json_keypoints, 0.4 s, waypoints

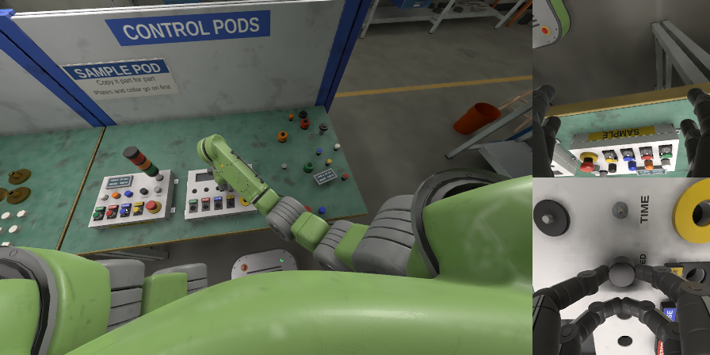R 455 95 69, 0 1 -100, -100 4 0, 20, tips 18 -17 146, 18 19 146, -18 5 142, -18 -5 141. L 150 576 124, 31 -9 -95, 28 96 0, 126, tips 18 74 147, 18 -74 147, -18 -74 147, -18 74 147. Base. Head -10 62. Camera 94 -8 768, 46 -8 -88, -18 -98 0
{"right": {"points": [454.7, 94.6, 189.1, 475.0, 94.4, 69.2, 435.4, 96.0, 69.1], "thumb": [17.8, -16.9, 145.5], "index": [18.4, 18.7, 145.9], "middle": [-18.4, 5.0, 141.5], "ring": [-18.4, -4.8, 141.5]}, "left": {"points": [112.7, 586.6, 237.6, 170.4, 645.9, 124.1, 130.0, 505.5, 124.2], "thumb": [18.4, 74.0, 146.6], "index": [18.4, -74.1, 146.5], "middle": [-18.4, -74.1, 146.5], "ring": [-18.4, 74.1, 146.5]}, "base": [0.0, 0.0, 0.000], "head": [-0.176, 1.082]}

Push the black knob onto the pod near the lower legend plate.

{"right": {"points": [453.6, 91.7, 165.0, 464.2, 90.4, 44.8, 439.7, 91.4, 45.2], "thumb": [18.2, 10.8, 131.8], "index": [18.4, -22.2, 122.4], "middle": [-18.4, -19.9, 125.5], "ring": [-18.4, 20.2, 125.5]}, "left": {"points": [112.4, 586.5, 237.8, 170.0, 645.8, 124.3, 129.6, 505.4, 124.4]}, "base": [0.0, -0.1, 0.000]}
